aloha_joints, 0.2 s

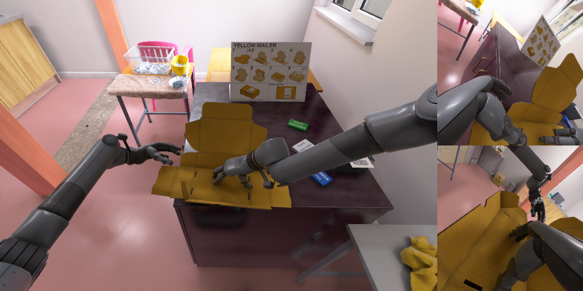R joints 94 49 -131 104 52 6 28, 523 -48 875, 7 4 -100, 20 98 5, 96, tips 16 -17 118, 29 107 123, 6 107 124, -13 40 67. L joints 23 38 -17 75 103 -58 26, 617 174 914, -21 -95 -24, -92 11 37, 80, tips 17 2 124, 28 -95 125, 6 -95 124, -13 -40 67. Torso joints 720. Base. Head 0 46. Camera 129 1 1476, 70 0 -72, 0 -100 0
[0.409, 0.664, -0.303, 1.301, 1.801, -1.008, 0.453, 0.84, 0.017, 0.002, 0.124, 0.028, -0.095, 0.125, 0.006, -0.095, 0.124, -0.013, -0.040, 0.067, 1.633, 0.853, -2.284, 1.822, 0.903, 0.103, 0.496, 1.00, 0.016, -0.017, 0.118, 0.029, 0.107, 0.123, 0.006, 0.107, 0.124, -0.013, 0.040, 0.067, 0.720, 0.000, 0.000, 0.000, 0.000, 0.802]

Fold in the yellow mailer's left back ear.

[0.380, 0.650, -0.330, 1.374, 1.762, -0.955, 0.500, 0.84, 0.017, 0.002, 0.124, 0.028, -0.094, 0.124, 0.006, -0.095, 0.124, -0.013, -0.040, 0.067, 1.643, 0.827, -2.306, 1.807, 0.913, 0.097, 0.511, 1.00, 0.016, -0.017, 0.119, 0.029, 0.107, 0.123, 0.006, 0.102, 0.126, -0.013, 0.040, 0.066, 0.719, 0.000, 0.000, 0.000, 0.000, 0.801]
